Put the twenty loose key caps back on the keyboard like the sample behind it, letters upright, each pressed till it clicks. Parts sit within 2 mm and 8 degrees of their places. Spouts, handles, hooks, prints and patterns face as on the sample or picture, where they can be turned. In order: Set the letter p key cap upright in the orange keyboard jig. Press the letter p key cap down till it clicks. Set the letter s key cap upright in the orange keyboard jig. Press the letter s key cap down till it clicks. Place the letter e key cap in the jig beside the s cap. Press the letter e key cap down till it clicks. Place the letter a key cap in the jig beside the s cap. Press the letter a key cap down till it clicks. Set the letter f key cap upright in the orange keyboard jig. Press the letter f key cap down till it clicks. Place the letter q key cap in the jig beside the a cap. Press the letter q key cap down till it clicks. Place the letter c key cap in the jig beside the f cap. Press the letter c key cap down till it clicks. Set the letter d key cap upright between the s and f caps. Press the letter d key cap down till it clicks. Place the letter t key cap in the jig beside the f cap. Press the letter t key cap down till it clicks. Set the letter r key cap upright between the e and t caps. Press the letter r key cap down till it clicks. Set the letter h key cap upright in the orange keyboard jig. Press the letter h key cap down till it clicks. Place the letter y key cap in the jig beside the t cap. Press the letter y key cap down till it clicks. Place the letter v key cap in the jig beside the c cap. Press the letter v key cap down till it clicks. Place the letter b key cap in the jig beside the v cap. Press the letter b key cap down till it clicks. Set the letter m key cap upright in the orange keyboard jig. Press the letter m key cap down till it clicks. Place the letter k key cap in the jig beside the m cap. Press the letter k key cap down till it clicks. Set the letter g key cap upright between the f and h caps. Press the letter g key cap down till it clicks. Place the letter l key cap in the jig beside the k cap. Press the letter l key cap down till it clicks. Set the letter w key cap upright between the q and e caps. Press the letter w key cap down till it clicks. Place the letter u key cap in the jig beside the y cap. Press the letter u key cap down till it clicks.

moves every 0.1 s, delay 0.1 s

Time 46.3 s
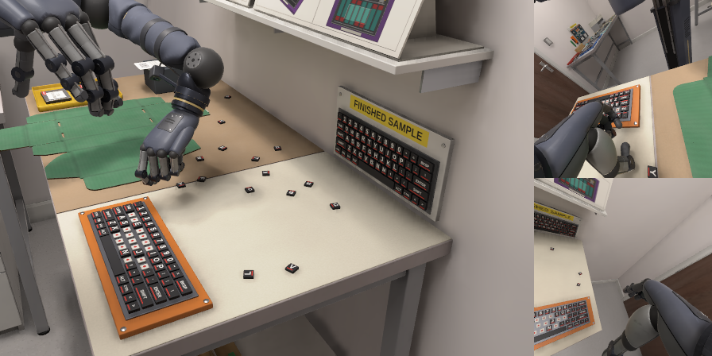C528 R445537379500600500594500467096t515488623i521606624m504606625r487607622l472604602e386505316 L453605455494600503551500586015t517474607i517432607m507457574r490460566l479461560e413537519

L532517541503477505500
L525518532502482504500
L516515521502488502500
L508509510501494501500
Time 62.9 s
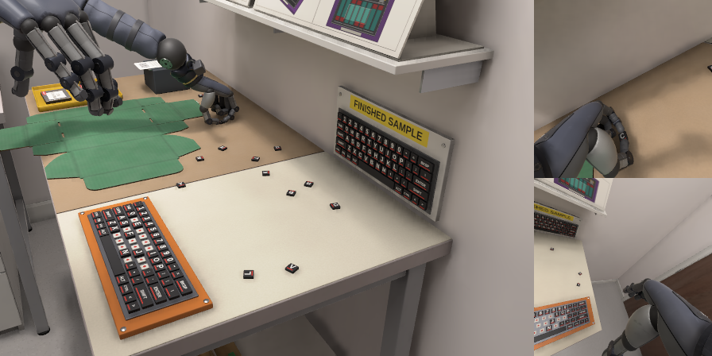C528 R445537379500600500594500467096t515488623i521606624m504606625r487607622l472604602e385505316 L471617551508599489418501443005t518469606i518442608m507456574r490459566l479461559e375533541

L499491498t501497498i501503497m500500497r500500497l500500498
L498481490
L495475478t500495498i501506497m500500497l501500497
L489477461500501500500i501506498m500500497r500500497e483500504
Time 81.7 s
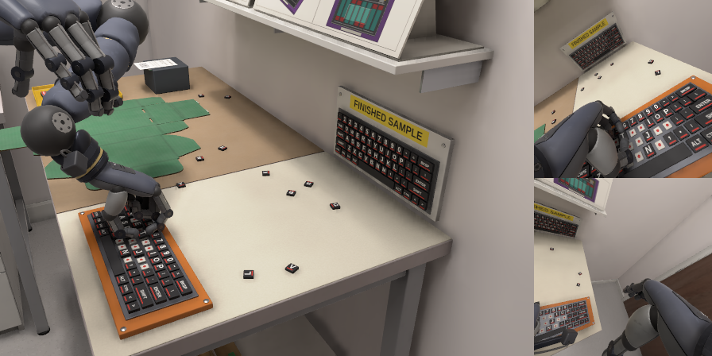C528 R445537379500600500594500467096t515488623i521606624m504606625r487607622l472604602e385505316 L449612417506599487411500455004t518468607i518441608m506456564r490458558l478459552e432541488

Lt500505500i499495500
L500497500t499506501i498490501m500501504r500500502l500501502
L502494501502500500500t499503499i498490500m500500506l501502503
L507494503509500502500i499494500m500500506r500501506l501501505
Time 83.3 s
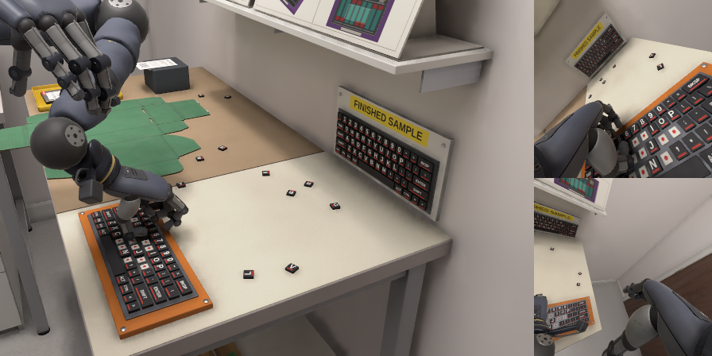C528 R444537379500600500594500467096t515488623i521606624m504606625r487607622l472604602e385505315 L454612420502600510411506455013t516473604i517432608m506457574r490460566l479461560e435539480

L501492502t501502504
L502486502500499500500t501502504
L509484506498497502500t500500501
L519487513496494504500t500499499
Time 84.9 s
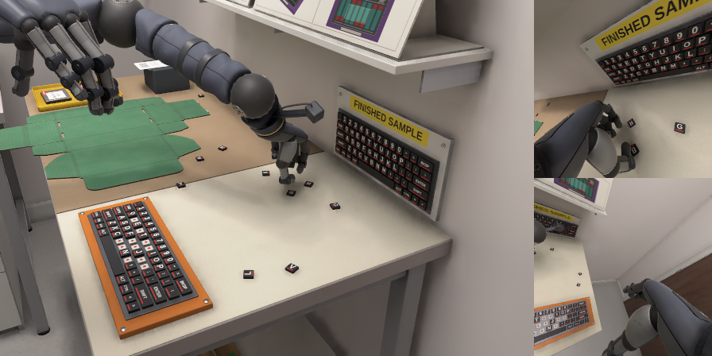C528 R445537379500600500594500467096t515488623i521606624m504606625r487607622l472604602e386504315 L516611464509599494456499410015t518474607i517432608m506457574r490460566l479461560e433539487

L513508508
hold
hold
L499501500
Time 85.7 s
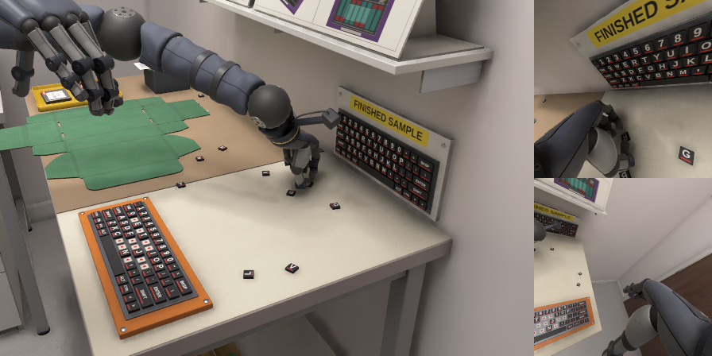C528 R445537379500600500594500467096t515488623i521606624m504606625r487607622l472604602e386504315 L521615468512599495460500408009t518471606i518436608m506457574r490460566l479461560e434544481

L500505500i500505500
Lt500499500i500505500
Lt500498500i501505500
Lt500496500i501505500
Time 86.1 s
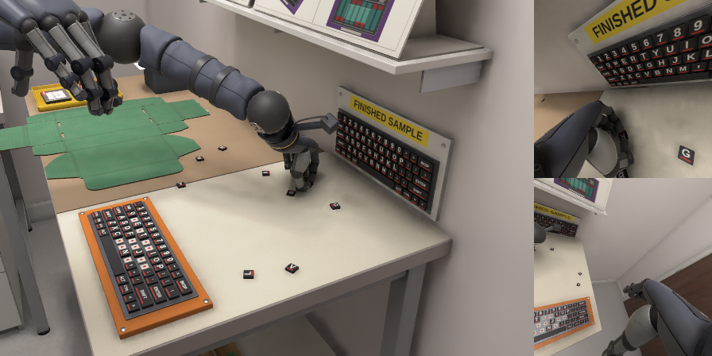C528 R445537379500600500594500467096t515488623i521606624m504606625r487607622l472604602e386504315 L521617468513599495460501408005t518469606i518440608m506457574r490460566l479461560e434545480

L499501499t500499499i500501499
L499497499t500497499i500503498m500500497r500500497l500500497
L499492499500501501500t500497498
L496482497500507500500t500496499i501505498m500500497l501500497
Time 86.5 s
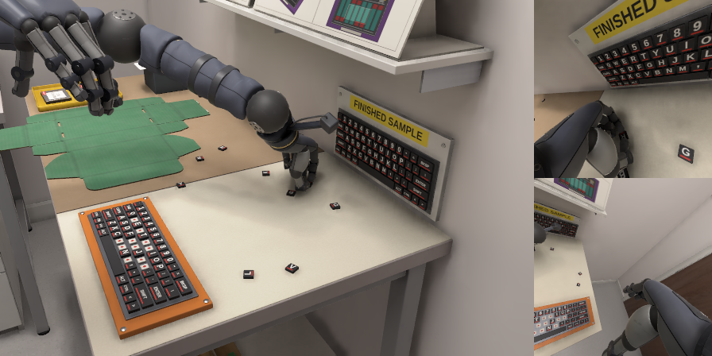C528 R445537379500600500594500467096t515488623i521606624m504606625r487607622l472604602e386504315 L520616467513599495460501408004t518468606i518441608m506457573r490460564l479461558e434545481

L489475493500516500500m500500497r500500497l501499498
L481476489500529500500m500500497l501499498e486480545
L474482485500540500500m500500497r500500497l500500498e480481550
L469491482500546501500m500500497r500500497l500500498
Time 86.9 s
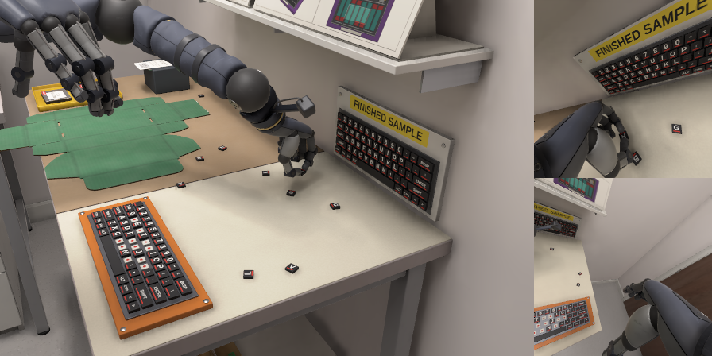C528 R445537379500600500594500467096t515488623i521606624m504606625r487607622l472604602e385505315 L516608464512599492440501420004t518468607i518441608m506456569r491460561l479460555e431539493

L468497480500549501500
L468501480500550501500m500500497r499499498l500499498
L469501480499549501500
L471500480499546501500e485495520
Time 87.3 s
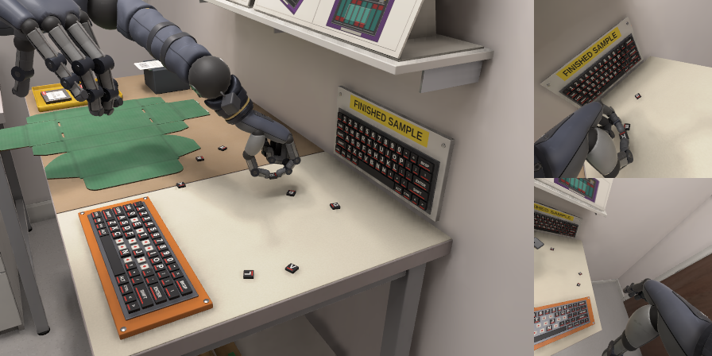C528 R445537379500600500594500467096t515488623i521606624m504606625r487607622l472604602e386504315 L501606455502599488401500486004t518468607i518441608m506456566r490459558l479459553e421536511

L473500481499543500500m500499499r500498499e490491513
L475500482499541500500
L476500483499539500500
L475501483500539500500
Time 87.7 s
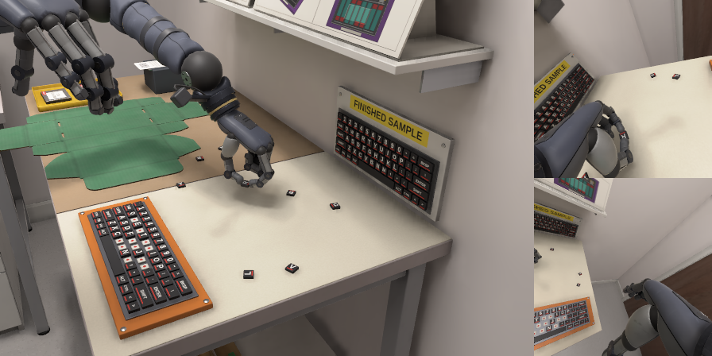C528 R445537379500600500594500467096t515488623i521606624m504606625r487607622l472604602e385505316 L489606447494599489411500546004t518468607i518441608m506456564r490458557l479459552e416533517

L474500483500541501500e502515497
L472501481500544501500e505519493
L470501479499546501500e509516488
L468500478499548501500e514509482
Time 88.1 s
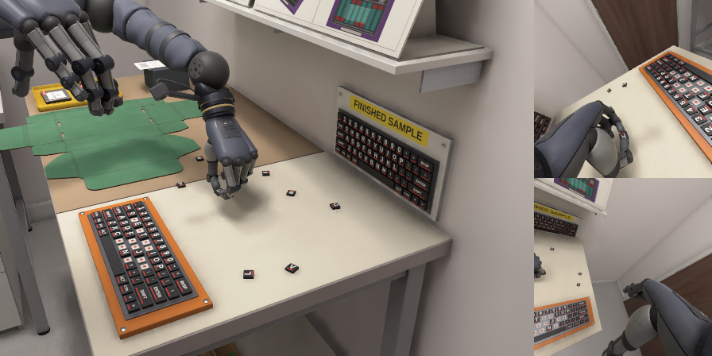C528 R445537379500600500594500467096t515488623i521606624m504606625r487607622l472604602e385505316 L478606440488599495454499589004t518468607i518441608m506456564r490457557l479459552e416539516

L467500478500549501500
L467499478500550500500
L467501479500550500500
L466503479500549501500e520505465
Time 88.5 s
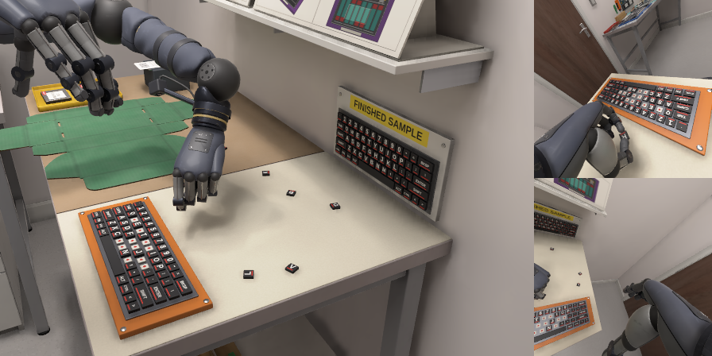C528 R445537379500600500594500467096t515488623i521606624m504606625r487607622l472604602e385505316 L464606431487599504524499597004t518468607i518441608m506456564r490457557l479459552e423542507

L467506479500547501500e519504463
L469509480500546500500e517505462
L475511485501537500500i500504498e512505469
L482509490501525501500t500498498i500503499m500500501r500500501
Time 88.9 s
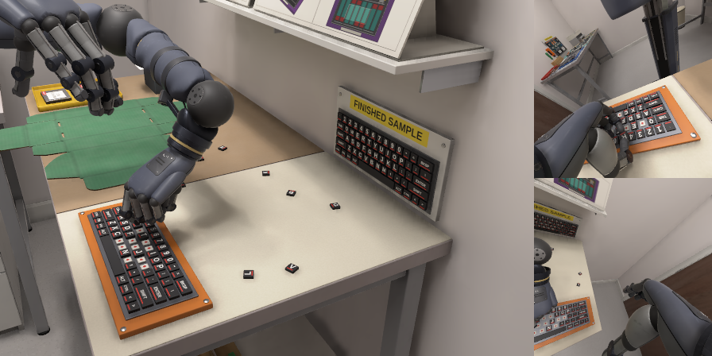C528 R445537379500600500594500467096t515488623i521606624m504606625r487607622l472604602e385505316 L452608424491599511575500566004t518468607i518441608m506456564r490457557l479459552e430545492

L490505495500513501500m500500502r500501502l500500501
L496502499500505500500m500501503l500500502
Lr500501502
hold
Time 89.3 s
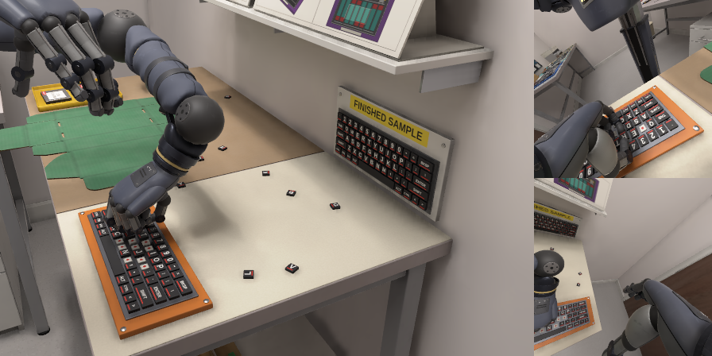C528 R445537379500600500594500467096t515488623i521606624m504606625r487607622l472604602e385505316 L447611421494599513589499545004t518467607i518441609m506456567r490458559l478459554e433546486

hold
L501501500499500500500t500499499i500501499
L501503501t500501500i500499500r500500499
L500504501499501501500t500502500i500498500
L500504500t500504502i500497500
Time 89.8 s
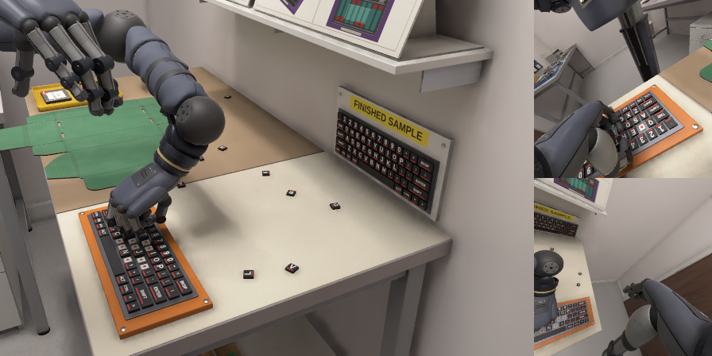C528 R445537379500600500594500467096t515488623i521606624m504606625r487607622l472604602e385505316 L447611421494599512589500545004t518467606i518441609m506457567r490459560l478459554e432546486

L500502499500500500500t500506500i499493500m500500501r500500501
Lt499507501i498490500m500500504r500501503l500501502
L500499500t499508501i499490499m500500505r500502503l501502503
L499495501t499506500i499493499m500500505r500502503l501501504
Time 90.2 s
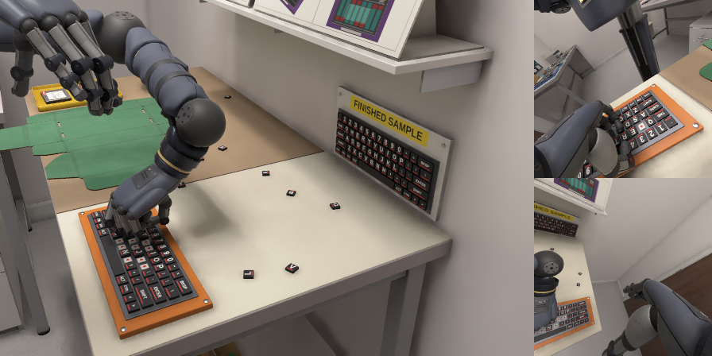C528 R445537379500600500594500467096t515488623i521606624m504606625r487607622l472604602e385505316 L447612421494599512589500545013t518473607i517433608m506457570r490459561l478460555e432547486

L494494499493500499500i500498499r500500502l501501503
L488495496484500497500t500498499i500502500m500500502r500500502l500500502
L487498496483500497500r500500502
L490501497487499498500i500503501r500500502l500500501
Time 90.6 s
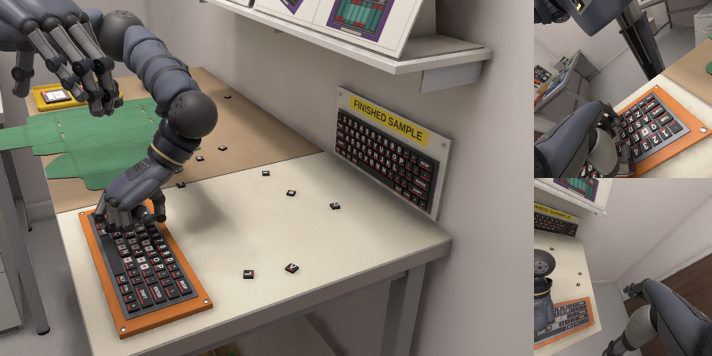C528 R445537378500600500594500467096t515488623i521606624m504606625r487607622l472604602e385505316 L444610419496600498589504545018t517477606i517430607m506457574r490460564l479461559e430547491

L495505497493499499500
L499508498497500500500t500499500i500501500
L500509500
L500511500
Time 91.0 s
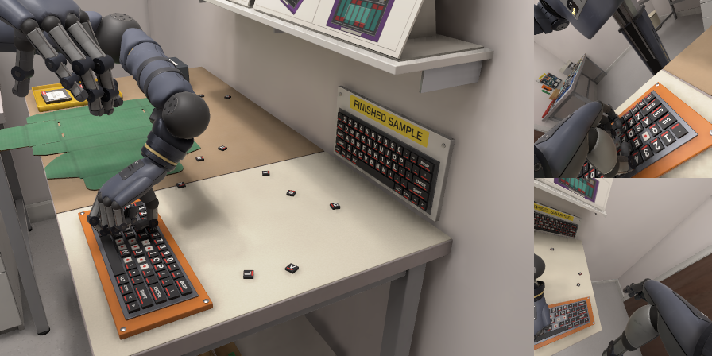C528 R445537379500600500594500467096t515488623i521606624m504606625r487607622l472604602e385505316 L442612418498599489589507545014t517474605i517432608m506457574r490460565l479461560e428549496

L499511500t500500501
Lt500500502
Lt500500503
hold
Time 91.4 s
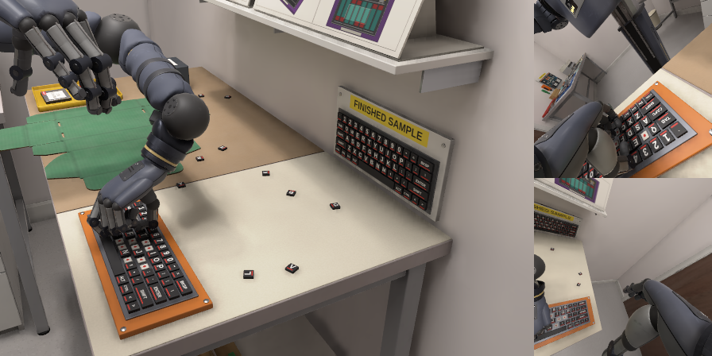C528 R445537379500600500594500467096t515488623i521606624m504606625r487607622l472604602e385505316 L442612418498599489589506545014t517473604i517432607m506457574r490460566l479461560e428550496

Lt500501504
L499506500t500502504i500500502e501500498
L499501500e501498499
L499494500t500502504e501496500
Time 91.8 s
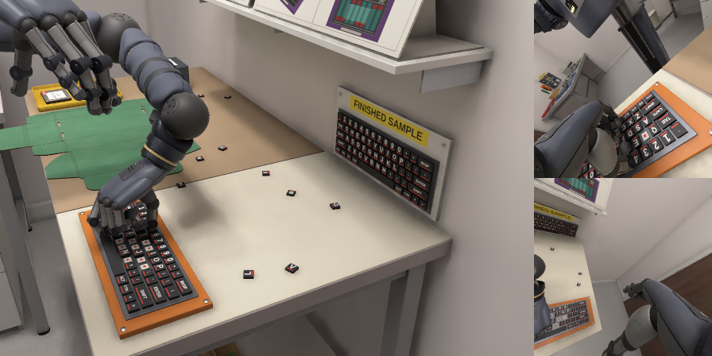C528 R445537379500600500594500467096t515488623i521606624m504606625r487607622l472604602e385505316 L442612418499599489589506545014t517473605i517432608m506457574r490460566l479461560e428549496

L500488501e499494504
L503485509502495498500t500501501i500500499
L506487519504488495500t500499498
L512491535505477497500
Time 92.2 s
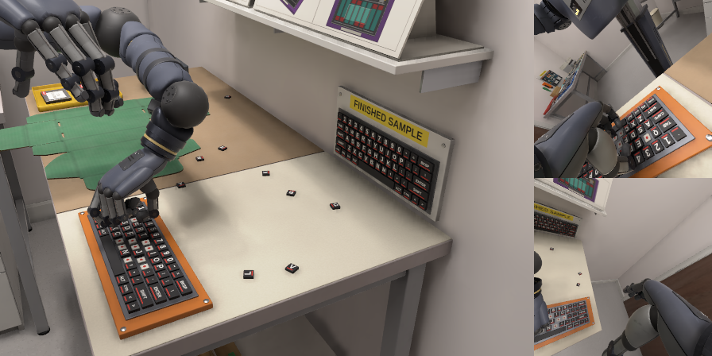C528 R445537378500600500594500467096t515488623i521606624m504606625r487607622l472604602e385505316 L443607421501600491587504549016t517475609i517432608m506457574r490460566l479461560e427547498

L518494550504468501500
L523497560503462503500e465489547
L523499564503460504500e462487544
L523500564503459504500e462488538
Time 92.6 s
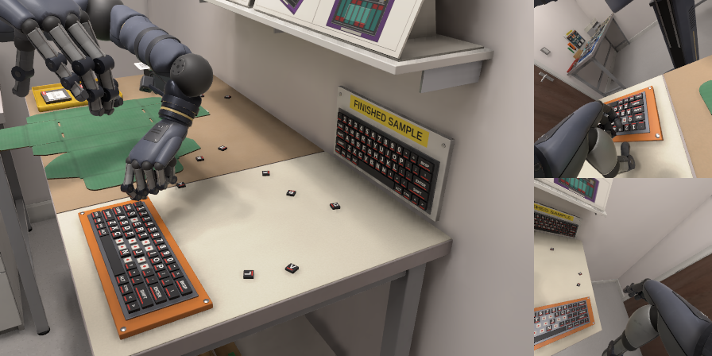C528 R445537379500600500594500467096t515488623i521606624m504606625r487607622l472604602e385505315 L450605439503600497561501580015t517474607i517432608m506457574r490460566l479461560e416542515

L524500564502459504500
L524501565501459505500
L524501565500459505500
L524502565500459504500
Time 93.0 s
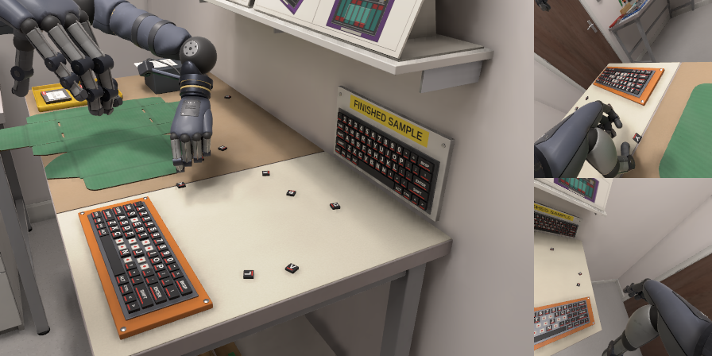C528 R445537379500600500594500467096t515488623i521606624m504606625r487607622l472604602e385505316 L459605467496600500504501600015t517474607i517432608m506457574r490460566l479461560e400538529

L523503565500459504500
L522509564499461504500
L521517561498462503500
L517519549498470502500
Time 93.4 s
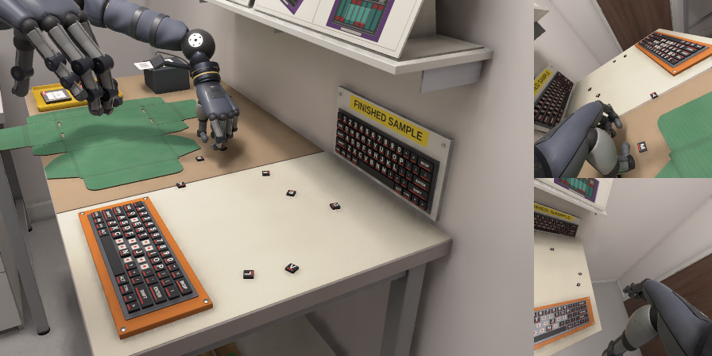C528 R445537379500600500594500467096t515488623i521606624m504606625r487607622l472604602e385505316 L470608498491599493441500581015t517474607i517432608m506457574r490460566l479461560e390536535

L512516534499479502500
L506510517500489501500
hold
hold
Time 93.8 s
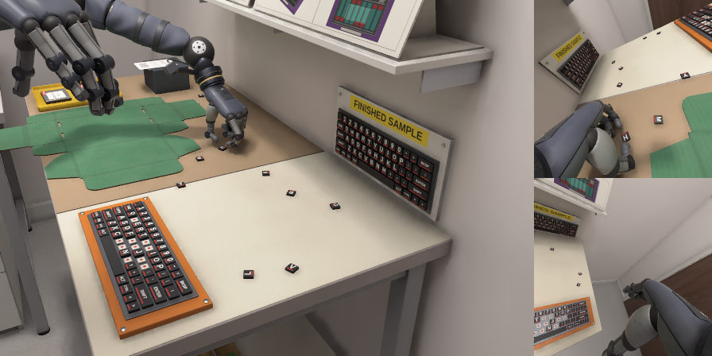C528 R445537379500600500594500467096t515488623i521606624m504606625r487607622l472604602e385505316 L474614510491599489421500562015t517474607i517432608m506457574r490460566l479461560e389536536

hold
L501505499t500498500i500503500
L502509498500501499500t500495500i500505500
L501509498
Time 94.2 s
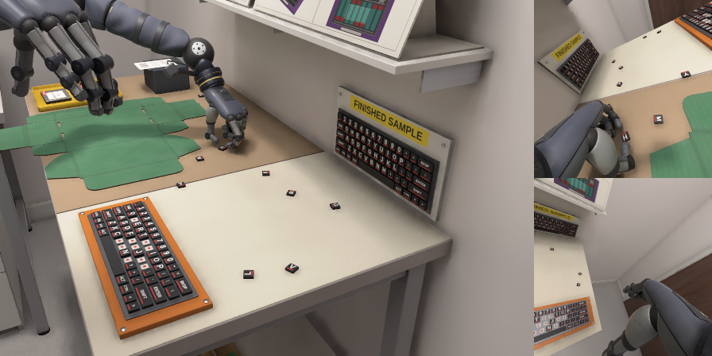C528 R445537379500600500594500467096t515488623i521606624m504606625r487607622l472604602e385505316 L475615510491599489422500562013t517473607i517433608m506457574r490460566l479461560e389536536

L500505499i500505500
Li500505500
Lt500499500i500505500
Lt501498500i501505500
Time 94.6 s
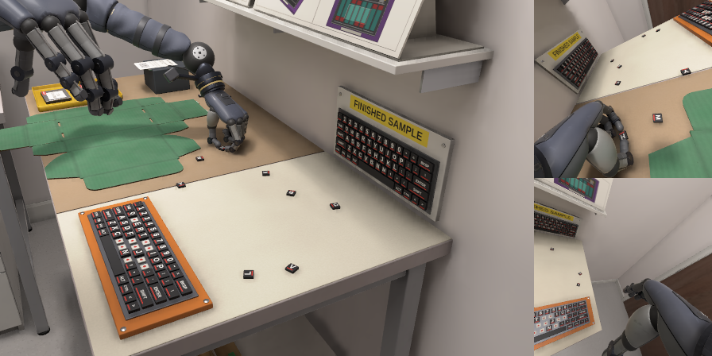C528 R445537379500600500594500467096t515488623i521606624m504606625r487607622l472604602e385505316 L475617510492599489422500563006t517469606i518439608m506457574r490460566l479461560e390537535

Lt501497500i501505500
L500496500t500500499i500501500
L499490498500501500500t500498498i500502498m500500499r500499499l500500499
L497481490500505500500t500497498i500503497m500500497r500500497l501500497
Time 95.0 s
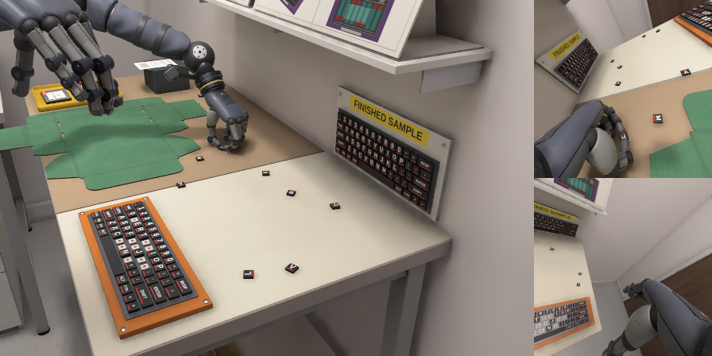C528 R445537379500600500594500467096t515488623i521606624m504606625r487607622l472604602e385505316 L475616510492599489422500563004t518468607i519442609m506457574r490460566l479461560e390537535

L494475479500512500500t501496499i501504498
L490476462500521500500t500497499m500500497r500500497
L486483448500529500500t500498499i501504499m500500497r500500497l500500498
L485491440500533500500i500503499m500500497
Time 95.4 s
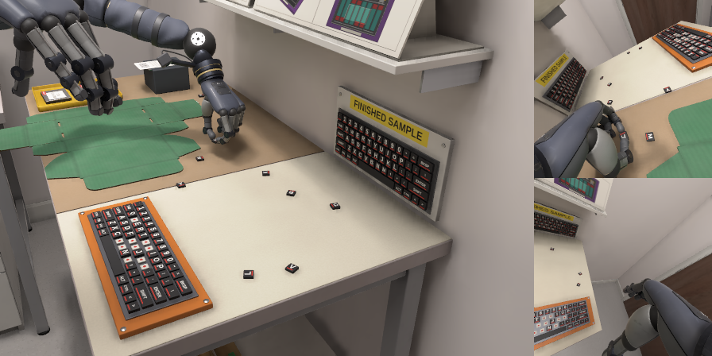C528 R445537379500600500594500467096t515488623i521606624m504606625r487607622l472604602e385505316 L472607501490599491434500575004t518468607i519441608m506457571r491460563l479461557e389536536

Re500500500 L484497438500535500500m500500497r499499498l500499498e527505485
L483500438500536501500e533505480
L483499437500535500500
L482500437500535500500r500499500
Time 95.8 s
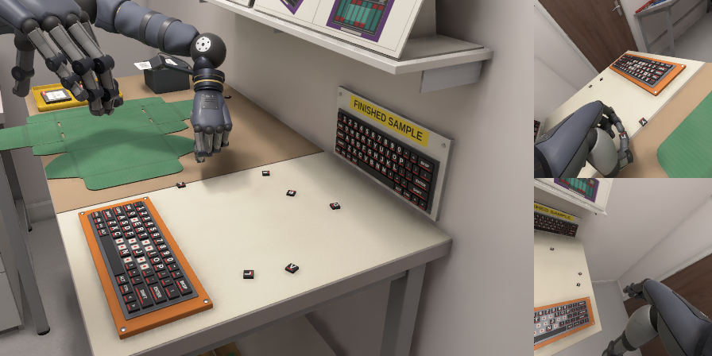C528 R445537379500600500594500467096t515488623i521606624m504606625r487607622l472604602e385505316 L465605472487599498485500599003t518468607i518441608m507457567r490459560l479460555e400538530

L483500437500535500500
L483500438500535501500m500500501e539508461
L482500438500535501500e539506455
L482501438500535500500e537506450
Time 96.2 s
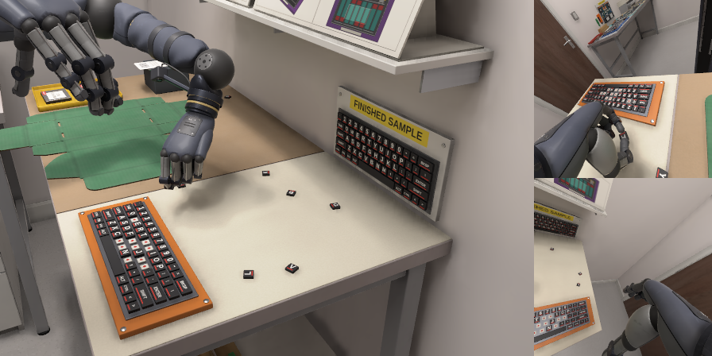C528 R445537379500600500594500467096t515488623i521606624m504606625r487607622l472604602e385505316 L458605449487599504530500595003t518468607i518441608m507457567r490459560l479460555e415542516

L482503438500535500500e534507444
L483506440500534500500e530509439
L484509444500532500500e524509438
L487510456500525500500t499498498i501504498e516508448
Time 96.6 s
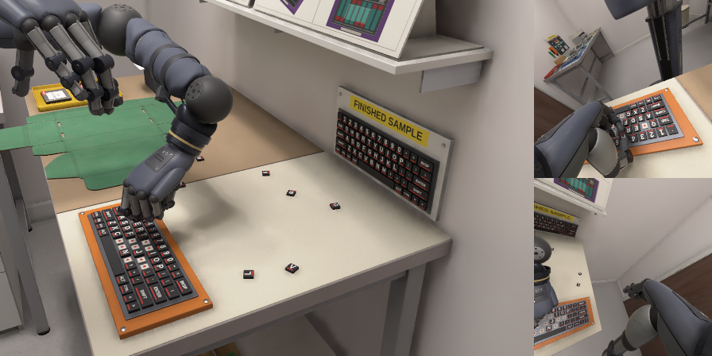C528 R445537379500600500594500467096t515488623i521606624m504606625r487607622l472604602e385504316 L450607420492599511577500563003t518468607i518441608m507457568r490459560l479460555e430545493

L491508471500516500500m500499499e509505464
L495505487500508500500t499497498i501505497m500499498r500499499l500499499
Lt500498498i501504497
L501499500i501504498
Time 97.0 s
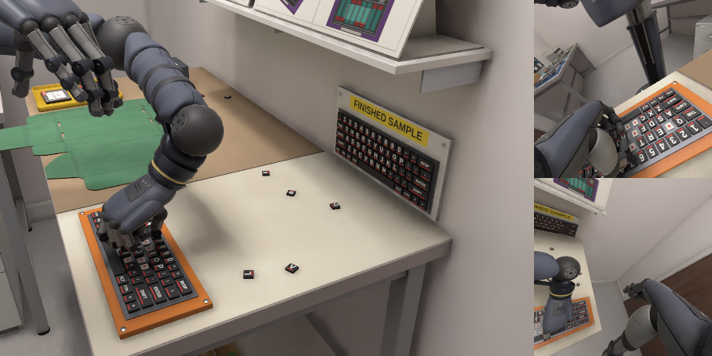C528 R445537378500600500594500467096t515488623i521606624m504606625r487607622l472604602e385505316 L447610409494599513589500545004t517467607i518441608m507456567r490458560l479459554e435547476

Lt500499499m500500501
L500500500i500503499
L499503501499499500500i500501500m500500501
L499505502499498500500t500501500i500499500m500500499
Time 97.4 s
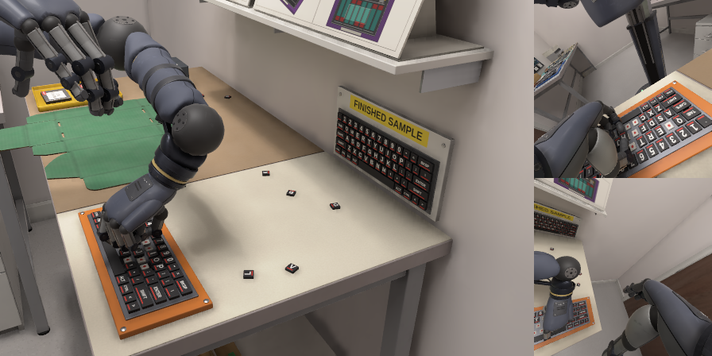C528 R445537379500600500594500467096t515488623i521606624m504606625r487607622l472604602e385505316 L447610409494599513589500546004t518468607i519441608m507456567r490458559l478459554e435547476

L500505502t500503501i500498500
L500504501t500504500i500496499
Lt500507500i499491500m500501503r500500502l500500502
Lt500504499m500501505r500502503
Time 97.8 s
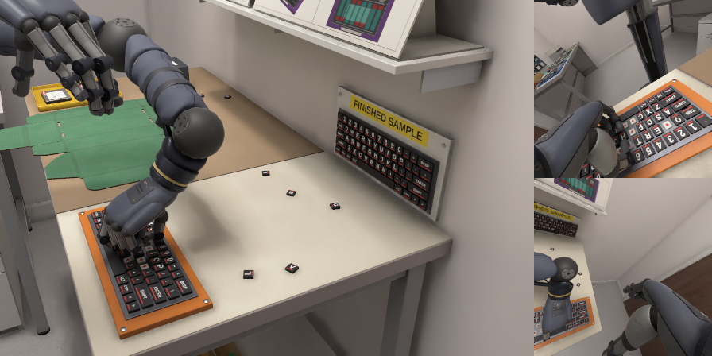C528 R445537379500600500594500467096t515488623i521606624m504606625r487607622l472604602e385505316 L447612410494599512588500547008t518471607i519439608m507456566r490458559l478459554e435548477

L499497500i498493500m500500506r500502504l501502503
L498494500498500500500m500500505r500501504l501502503
L494494497491500499500i499499500r500500502
L489496495484500497500i500501500r500500502l500500502
